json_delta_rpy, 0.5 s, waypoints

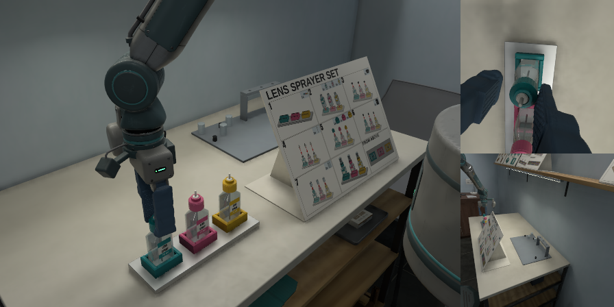R 476 422 114, 0 -1 -100, 97 -25 0, 39. Base. Camera 3 714 532, 61 -63 -48, -72 -70 -1

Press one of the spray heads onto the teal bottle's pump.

{"arm": {"position": {"x": 28.2, "y": -40.8, "z": 47.4}, "rotation": {"roll": -0.2, "pitch": -1.3, "yaw": 0.0}, "grip": 0.23}, "base": {"forward": 0.2, "left": -0.1, "turn_left": 0.0}}
